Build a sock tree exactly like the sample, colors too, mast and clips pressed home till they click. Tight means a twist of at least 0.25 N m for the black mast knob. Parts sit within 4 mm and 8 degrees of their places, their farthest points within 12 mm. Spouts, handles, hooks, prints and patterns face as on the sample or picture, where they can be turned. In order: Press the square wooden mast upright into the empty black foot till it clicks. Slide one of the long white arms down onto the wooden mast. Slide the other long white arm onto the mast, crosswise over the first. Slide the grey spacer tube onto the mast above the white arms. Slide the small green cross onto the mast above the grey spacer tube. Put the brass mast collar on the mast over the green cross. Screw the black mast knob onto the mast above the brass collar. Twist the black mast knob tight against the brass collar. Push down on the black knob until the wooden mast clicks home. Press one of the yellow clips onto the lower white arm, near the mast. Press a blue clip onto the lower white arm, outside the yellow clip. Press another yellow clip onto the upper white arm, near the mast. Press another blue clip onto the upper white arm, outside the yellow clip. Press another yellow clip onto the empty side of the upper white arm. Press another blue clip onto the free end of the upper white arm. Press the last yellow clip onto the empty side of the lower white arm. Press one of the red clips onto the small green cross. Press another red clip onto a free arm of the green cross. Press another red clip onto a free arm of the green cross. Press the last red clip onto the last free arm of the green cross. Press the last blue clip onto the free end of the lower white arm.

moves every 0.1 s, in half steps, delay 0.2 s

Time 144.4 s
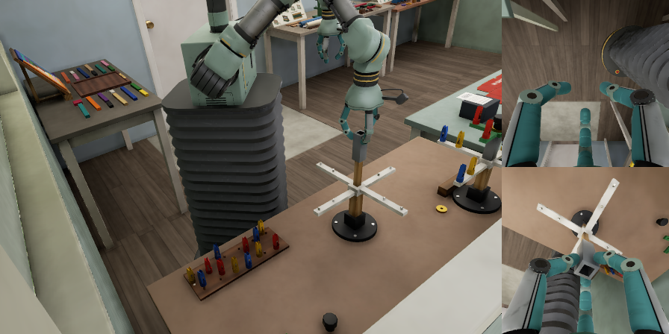C533 R563623464499600499417498444026t500482646i519512646m481512646e529523511 L569614613500600500456500410050t500533646i528483646m471483647e540558677

R498524498e520524502
R498550496e534540500
R496580498i480495491e548556497
R498590498e549560492
R496586498e545560493
R496572496m518496492e538554494
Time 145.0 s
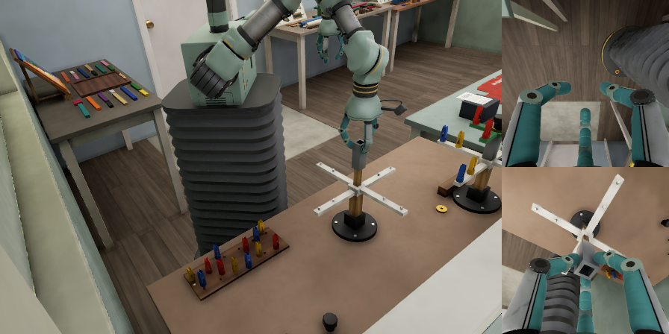C533 R563634464499600500417499444026t500482646i519512646m481511646e535530511 L569614613500600500456500410050t500533646i528483646m471483647e540558677

R496550496
R496532496
R496516498t500504498i480495490 L496496498
hold
Ri481495491
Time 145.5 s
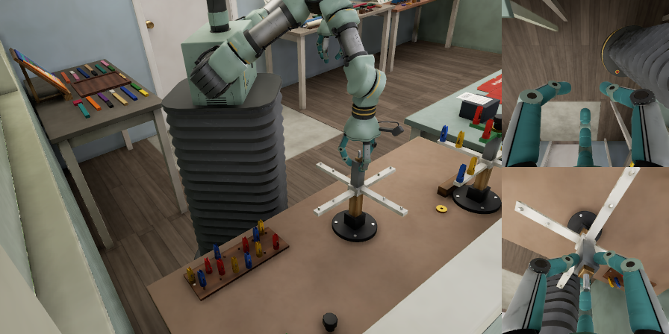C533 R563645464499600499417498444026t500481646i519512646m481511646e540537510 L569614613500600500456500410050t500533646i528483646m471483647e540558677

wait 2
Rt500502499i490498496m510498496
Rt500500501i499500500m501500500
R498498498t500498500i501501500m499501500
R498494498t500497500i502501500m498502500
R498478498t500496499i503502500m497502500
R496458498t500494500i504503500m496503500
R494434497500502500500t500494500m496503500
R488422497500504500500t500496501m498502501
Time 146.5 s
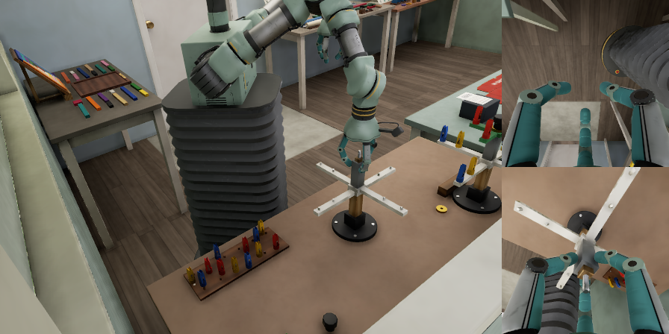C533 R563644464499600499417498444034t500477645i522513646m477512646e539535510 L569614613500600500456500410050t500533646i528483646m471483647e540558677

R479416494t500498501e465454508
R471416491500506500500t500499501i500500501e458446499
R458420487502506500500e453444491
R446426482502508500500e453448493
R435438479502508500500
